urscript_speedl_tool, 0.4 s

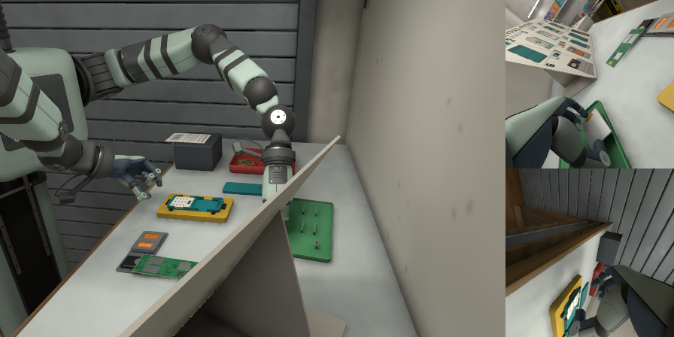R -205 332 615, 76 64 -11, 14 1 99, 28, tips 13 11 90, 13 67 92, 5 37 62, -8 34 55. L 37 354 523, 1 100 -1, 3 1 100, 28, tips 14 -12 91, 13 -68 92, 5 -38 54, -8 -35 48. Base. Camera 376, 0 41 91, 100 -1 0

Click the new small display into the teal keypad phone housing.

speedl(in_tool([0.000, 0.000, 0.000, 0.00, 0.00, 0.00]), a=5) # right
rq_move(165) # right
set_thumb([0.000, 0.000, 0.000]) # right
set_index([0.000, 0.000, 0.000]) # right
set_middle([0.000, 0.000, 0.000]) # right
set_ring([0.000, 0.000, 0.000]) # right
speedl(in_tool([0.136, -0.047, 0.002, 0.01, 0.00, 1.33]), a=5) # left
rq_move(214) # left
set_thumb([0.000, 0.000, 0.000]) # left
set_index([0.000, 0.000, 0.000]) # left
set_middle([0.000, 0.000, 0.000]) # left
set_ring([0.000, 0.000, 0.000]) # left
set_base([0.000, 0.000, 0.000])
